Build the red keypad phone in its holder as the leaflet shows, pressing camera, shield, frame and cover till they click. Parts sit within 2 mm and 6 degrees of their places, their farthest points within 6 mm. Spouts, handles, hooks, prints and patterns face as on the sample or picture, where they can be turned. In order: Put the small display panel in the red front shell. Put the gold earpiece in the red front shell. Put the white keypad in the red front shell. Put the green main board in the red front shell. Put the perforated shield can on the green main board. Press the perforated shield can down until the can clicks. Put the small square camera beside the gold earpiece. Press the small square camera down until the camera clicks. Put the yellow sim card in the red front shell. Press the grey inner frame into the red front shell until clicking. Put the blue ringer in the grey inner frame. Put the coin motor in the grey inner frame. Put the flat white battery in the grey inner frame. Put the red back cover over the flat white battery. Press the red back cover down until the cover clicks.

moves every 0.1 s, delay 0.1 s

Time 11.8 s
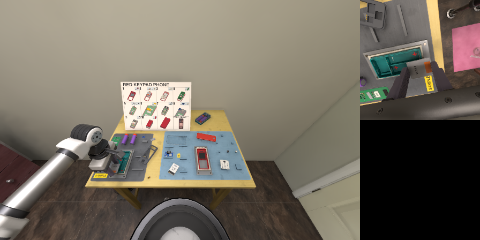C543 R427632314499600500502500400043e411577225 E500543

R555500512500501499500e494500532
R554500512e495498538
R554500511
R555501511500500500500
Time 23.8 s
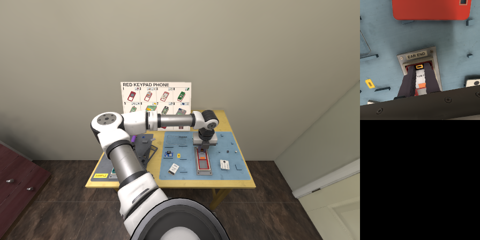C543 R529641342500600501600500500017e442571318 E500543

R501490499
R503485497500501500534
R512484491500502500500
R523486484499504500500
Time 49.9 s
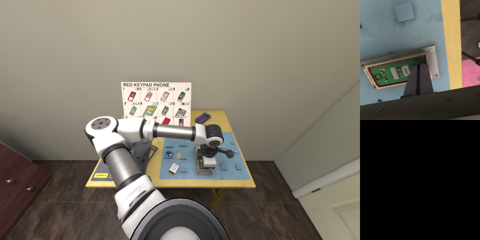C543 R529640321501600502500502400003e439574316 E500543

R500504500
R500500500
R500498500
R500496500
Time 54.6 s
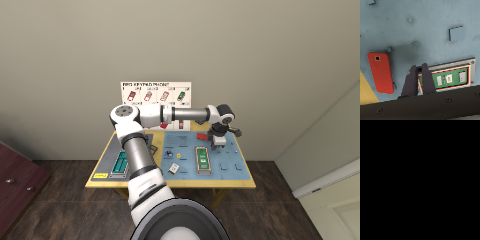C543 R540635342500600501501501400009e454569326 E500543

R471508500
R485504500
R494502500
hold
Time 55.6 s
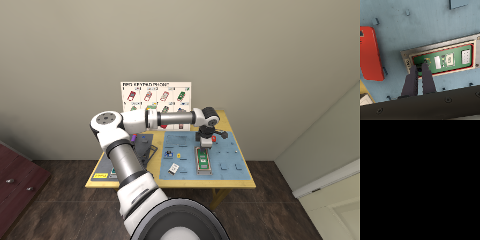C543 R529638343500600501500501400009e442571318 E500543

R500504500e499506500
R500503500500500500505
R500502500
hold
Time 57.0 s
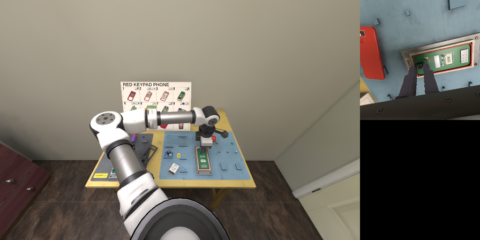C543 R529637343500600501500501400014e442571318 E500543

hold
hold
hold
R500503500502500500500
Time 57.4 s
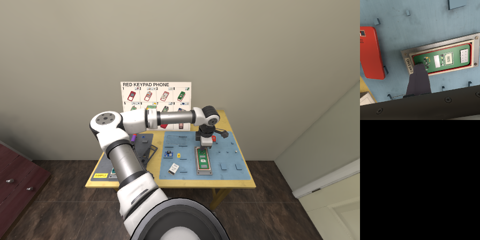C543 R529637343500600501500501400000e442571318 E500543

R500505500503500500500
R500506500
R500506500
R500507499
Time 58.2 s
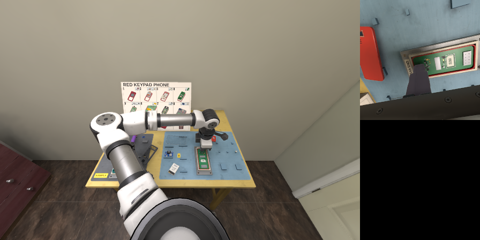C543 R529639343500600504500504400000e442572318 E500543

R500517498
hold
hold
R500514498
R500510499
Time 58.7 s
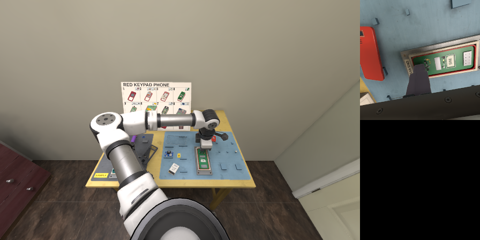C543 R529639343500600505500505400000e442572318 E500543

R500505499
R500500499
R500497500
R500493500
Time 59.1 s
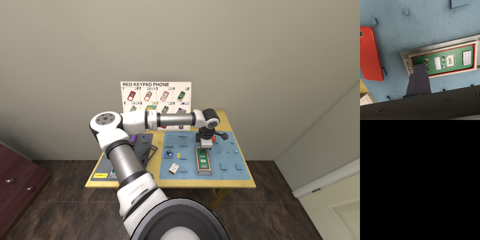C543 R529638342500600504500504400000e442571317 E500543

R500486500
R500481500
R500484499
R500491499
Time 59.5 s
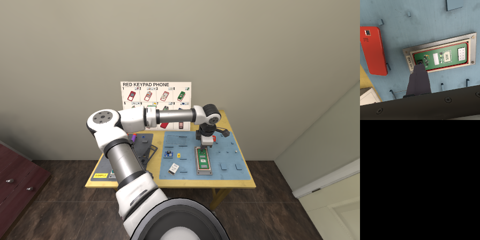C543 R529632342500600504500504400000e442568317 E500543

R500496500
hold
hold
hold
B495500500
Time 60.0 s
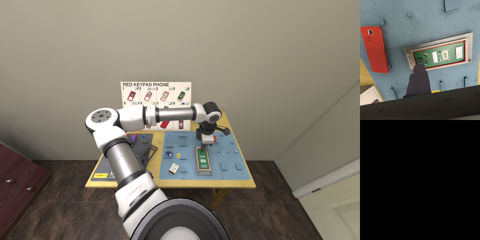C543 R529630342500600504500504400000e441567317 E500543

B483501500
B467503500
B456504500
B455503500
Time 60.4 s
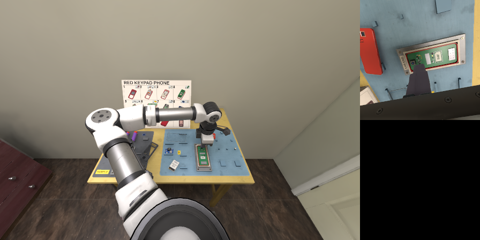C543 R529631342500600503500503400000e441567316 E500543

B463502501
B478501500
hold
hold
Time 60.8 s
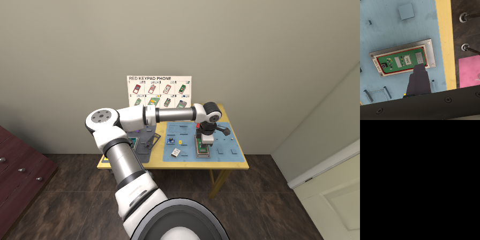C543 R529630342500600504500504400000e441567317 E500543

hold
hold
hold
hold
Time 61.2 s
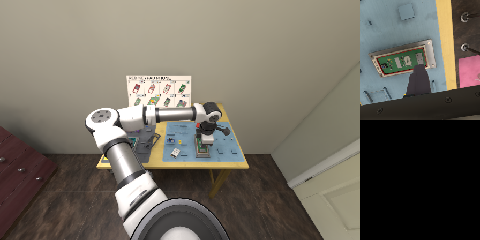C543 R529630342500600504500504400000e441567317 E500543

hold
R498500501500497500500
R495500502500493500500
R489500506500483500500
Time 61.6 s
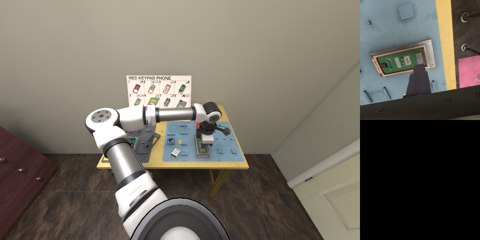C543 R529631342500600503501503400000e441567317 E500543

R482500510499472500500
R476500513499462500500
R473500514500457500500
R472502514500456500500
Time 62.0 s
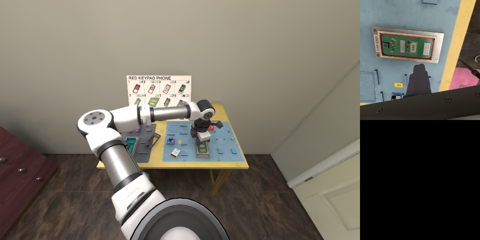C543 R522630346499600502539502408000e437566313 E500543

R472504515499455500500
R472509515499455500500
R472513514500456500500e488507488
R475516513500461500500
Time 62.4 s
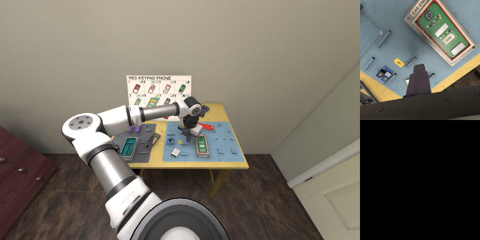C543 R509632353499600500588501452000e432565307 E500543

R480515511500467500500
R487511508500478500500
R494506504501489500500
R497502501501496500500
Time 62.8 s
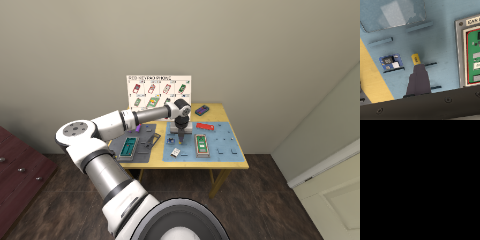C543 R501638357500600499600500499000e429568304 E500543

R499501500500499500500
R500500500
hold
hold
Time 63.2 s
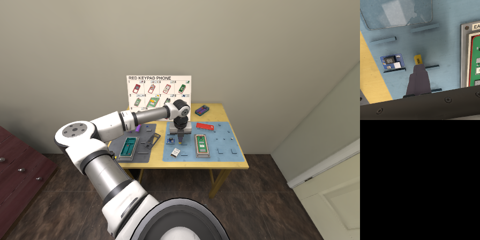C543 R500639358500600500600500503000e428568304 E500543

R500502502
R499505503
R499507504
R499506504
R500507502
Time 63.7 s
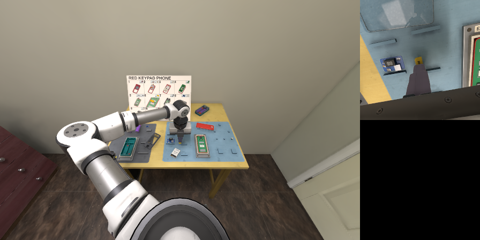C543 R499641359500600500600500503000e429569304 E500543

R500508501
R500508500
R500506500
R501503500
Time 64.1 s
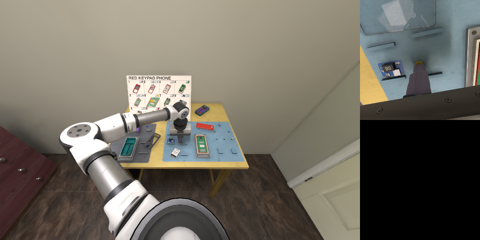C543 R499644359500600500600500503000e429571305 E500543

R503503501
R507503502
R513503503
R519503504
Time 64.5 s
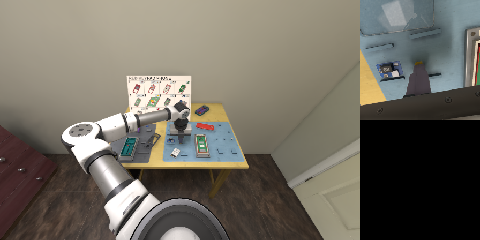C543 R501644360500600500600500503000e430571306 E500543

R523503504
R526503501500501500500
R526503497
R519503487
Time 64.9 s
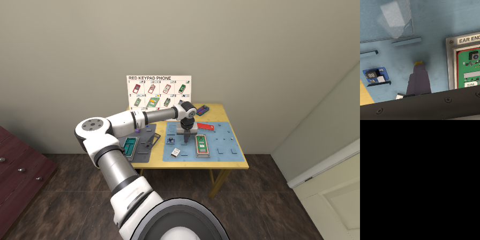C543 R510644361500600500600500503000e435571312 E500543

R512503478
R505503473
R502503471
R500503470499501500500
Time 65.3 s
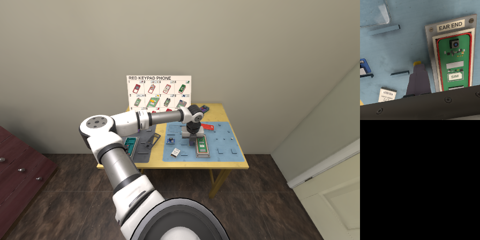C543 R515644354500600501600500502000e436570313 E500543

R499503471
R499503471
R499503471
R500503470499501500500
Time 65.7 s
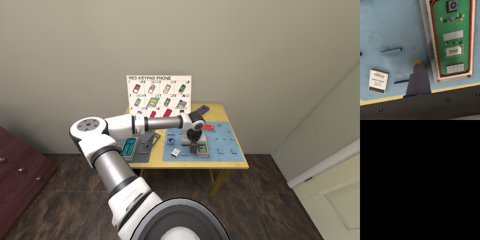C543 R515644342500600501600500501000e433569309 E500543

R500503471
R499503471
R499503473
R499503478
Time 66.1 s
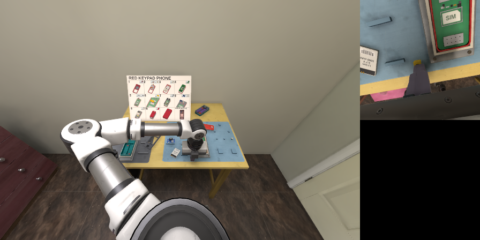C543 R515644330500600501600500501000e430568306 E500543

R500503483
R500503489
R499503494
hold
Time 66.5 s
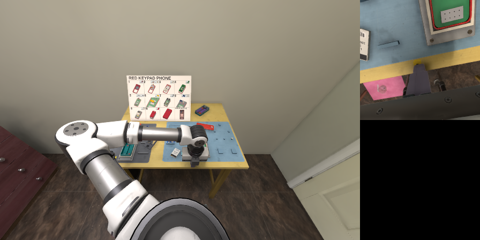C543 R515644323500600501600500501000e429568304 E500543

hold
hold
R500503498
R500503497499499500500
R500503496499497500500
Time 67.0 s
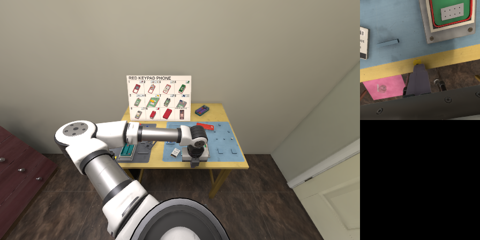C543 R515644322500600501600500501000e428568304 E500543

R500502496499496500500
R500503496499497500500
R500503497500498500500
hold
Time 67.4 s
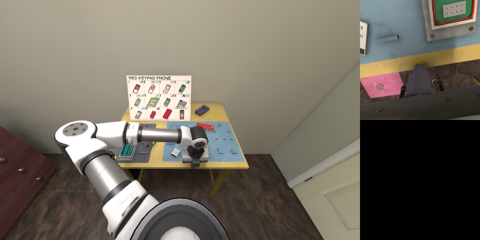C543 R515644321500600500600500505000e428568304 E500543

hold
hold
R499500499
R499498499499500500524
R500497499498500500500
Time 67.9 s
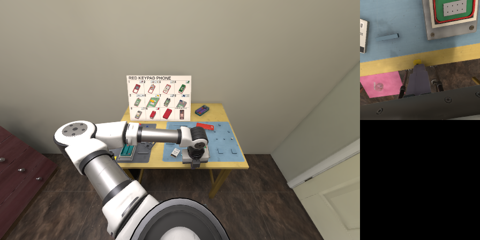C543 R515644321500600500600500506000e428568303 E500543

R500497498497502500500
R499496496494504500500
R498494495492505500500
R498495495493505500500
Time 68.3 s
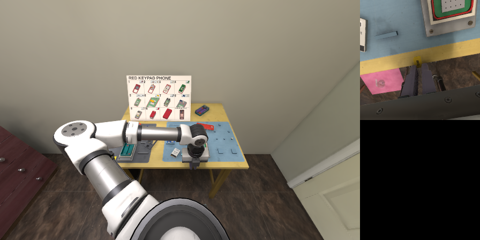C543 R515643319500600494600500502016e428567303 E500543

R499498497495503500500
R500499499
hold
hold
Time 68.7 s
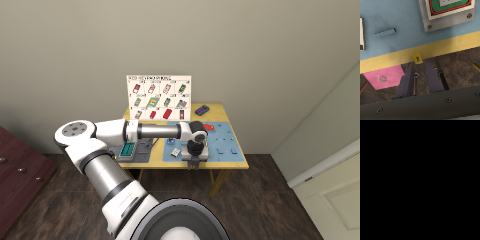C543 R515641318500599488600500498024e428568304 E500543

hold
R500502500
R500504500501499500500
R500504500
R500504500500499499500
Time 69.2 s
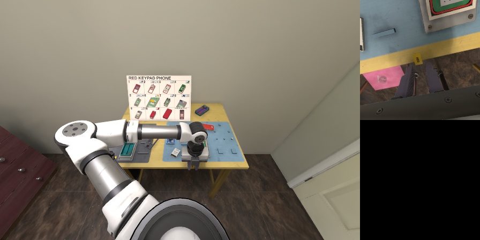C543 R515642318500599489600500499024e428568304 E500543

R500505500500499499500
R500506500
R500504500
hold
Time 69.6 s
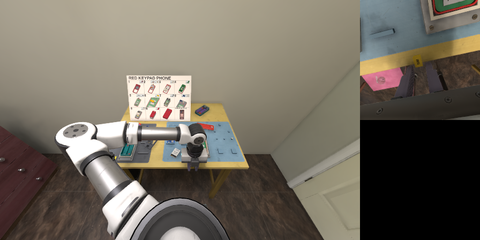C543 R515645318501599489600499500024e428569303 E500543

hold
R500500500500500500489
hold
hold
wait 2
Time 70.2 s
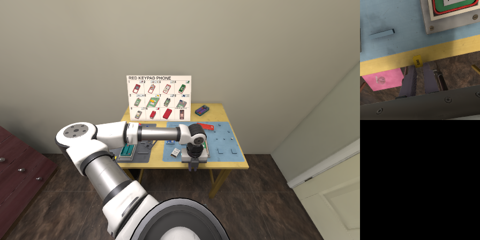C543 R515645318501599489600499500015e428569304 E500543

hold
R500498500
R500494500
R501487502500503500500
R502480505499507500500
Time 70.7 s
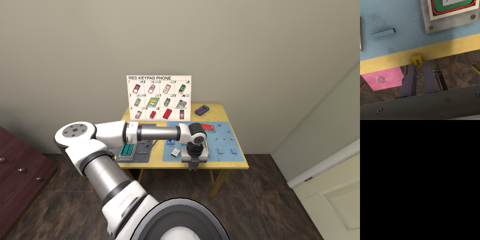C543 R515643318501599489600499499015e428569303 E500543

R504477512498517501500
R507477519497528501500
R509484525496537501500
R511492528496542502500
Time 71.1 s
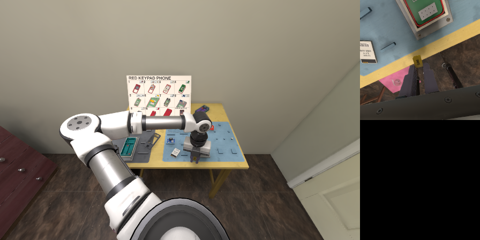C543 R517633325495599486595500468015e432564307 E500543

R511498530497544502500e528506527
R511502531497544503500
R510506531498544503500
R510508531499544504500
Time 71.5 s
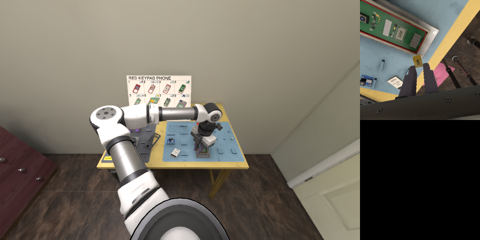C543 R522633337482598488556500417015e444566319 E500543

R510509528499540504500
R509510524499533503500
R506507516500522501500
R502503508501511501500
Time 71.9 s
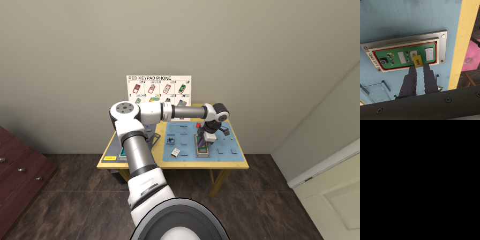C543 R526637349474596499505500400015e454566326 E500543

R501501503501504500500
R501501501500501500500
R500500500
hold
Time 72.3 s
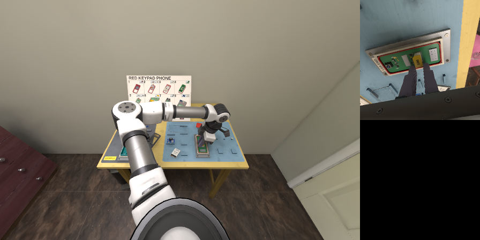C543 R527637350473596501498501400015e456566326 E500543

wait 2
R500502500500501500500
R500503499
R500504499
R499505500
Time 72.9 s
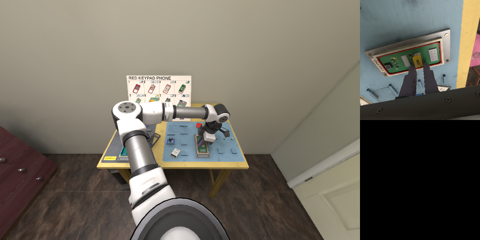C543 R526638350473596501498501400015e456567326 E500543

R499504500
R500503500
hold
R501501500500500500505
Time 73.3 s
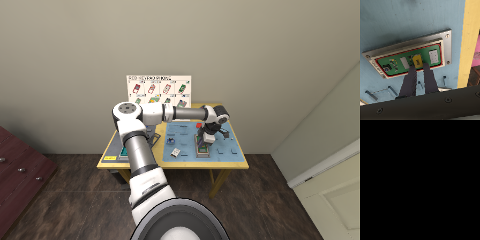C543 R526639350473596501498501400015e456567326 E500543

hold
hold
hold
hold
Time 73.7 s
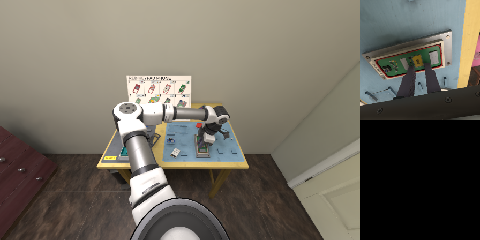C543 R526640350473596501498501400019e456568327 E500543

hold
R500499500
R500497500
R499491500
R496487501500500500540
R486485502
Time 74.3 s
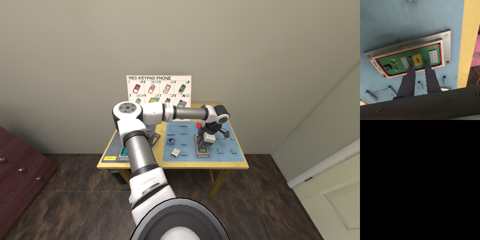C543 R526638350473596501498501400020e456567326 E500543

R474486504
R459490506500498499500
R449495507501495499500
R445498508502486497500e458502465
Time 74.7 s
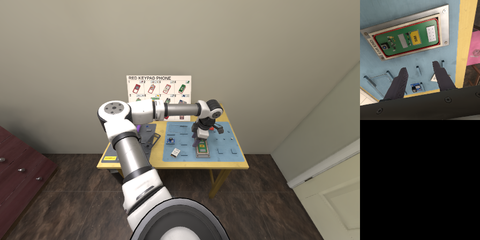C543 R515632352474596501499501400057e447563320 E500543

R444500508504476495500e459507462
R444502508507468494500
R444503509509462494500
R444505509510460495500
